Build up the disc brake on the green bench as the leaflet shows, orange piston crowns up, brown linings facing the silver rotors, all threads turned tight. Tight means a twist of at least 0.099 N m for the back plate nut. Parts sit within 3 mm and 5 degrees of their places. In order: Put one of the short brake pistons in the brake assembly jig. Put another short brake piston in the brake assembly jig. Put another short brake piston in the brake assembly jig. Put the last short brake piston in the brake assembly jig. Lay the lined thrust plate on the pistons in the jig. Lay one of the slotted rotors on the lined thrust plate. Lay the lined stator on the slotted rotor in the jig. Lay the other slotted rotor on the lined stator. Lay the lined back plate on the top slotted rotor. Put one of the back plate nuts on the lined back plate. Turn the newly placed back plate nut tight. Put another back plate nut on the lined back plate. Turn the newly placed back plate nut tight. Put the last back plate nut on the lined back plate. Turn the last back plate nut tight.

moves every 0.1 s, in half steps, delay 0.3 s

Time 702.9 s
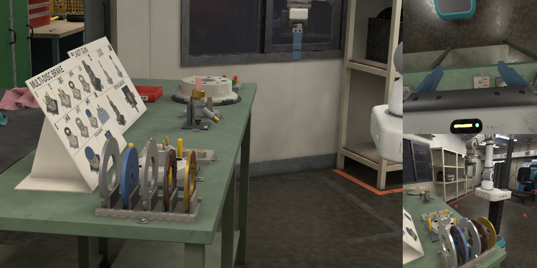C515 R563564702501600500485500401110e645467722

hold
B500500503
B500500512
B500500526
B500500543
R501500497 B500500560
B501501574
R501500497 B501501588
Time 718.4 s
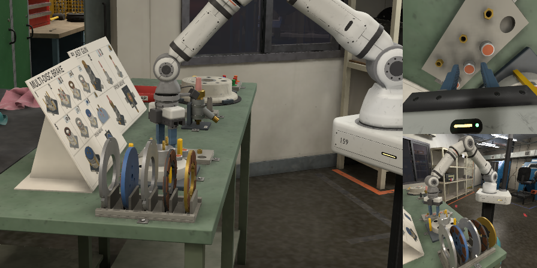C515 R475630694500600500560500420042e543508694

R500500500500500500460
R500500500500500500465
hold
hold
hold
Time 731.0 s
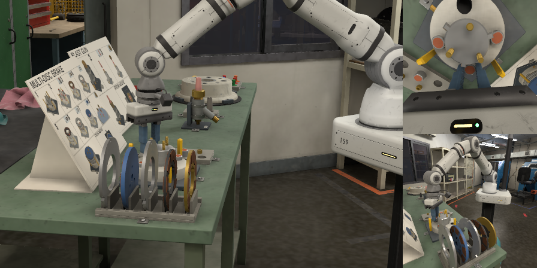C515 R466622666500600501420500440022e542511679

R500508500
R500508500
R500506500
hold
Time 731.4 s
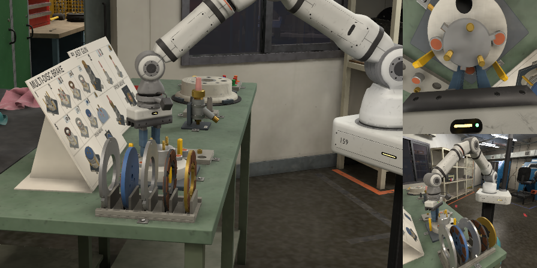C515 R466625666500600501420500440022e541513679

hold
R500502500500500500510
R500502500500500500509
hold
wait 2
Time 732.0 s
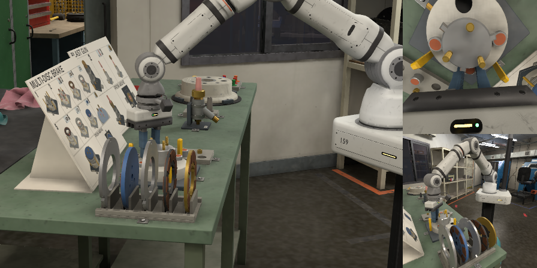C515 R466626666500600500420500440022e541513679

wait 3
R500492500
R504482503
R514476515
R527476533500500500511
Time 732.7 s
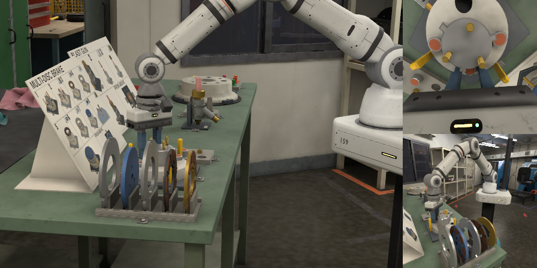C515 R466626666500600500420500440031e541513679

R550484560
R567494583
R577500594
R576502592
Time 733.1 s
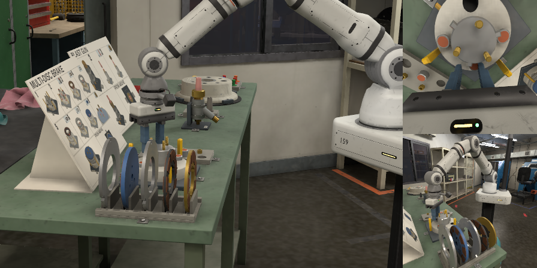C515 R468622669500600500420500440031e543509681

R559502571
R539500548
R518500522
hold
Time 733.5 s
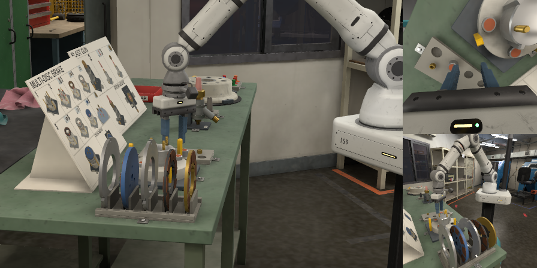C515 R483621686499600500420500440042e551499690

hold
hold
R500508500
R500516500
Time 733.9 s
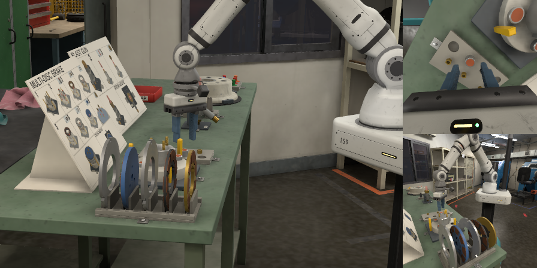C515 R488622693500600500420500440042e553496693

R498528501499502498500
R498536501
R498534501
R500524500
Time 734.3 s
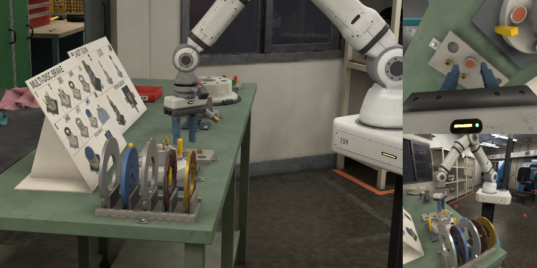C515 R488624693500600500420500440042e552497693

R500510500
hold
hold
R500500500500500500460
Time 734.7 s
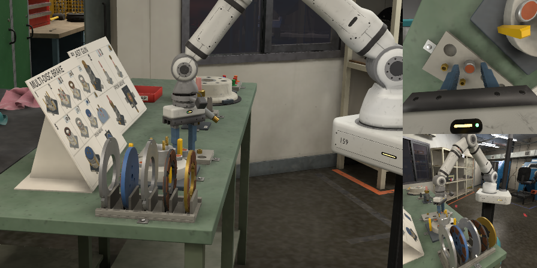C515 R487630693501600500420501440042e549501693

R500500500500500500460
R500500500500500500460
hold
R501500502500500500466
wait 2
